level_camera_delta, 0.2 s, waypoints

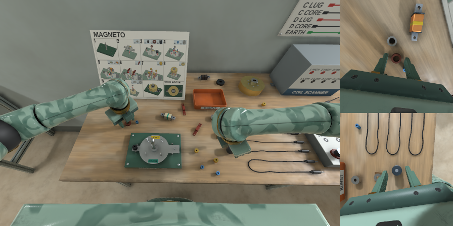R 237 475 189, 42 90 9, 23 -1 -97, 48. L -190 517 315, -10 99 10, 72 0 70, 44. Base. Head 0 55. Camera 537, 0 82 57, 100 0 0

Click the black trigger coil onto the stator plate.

R500500500 L499508500500500500500
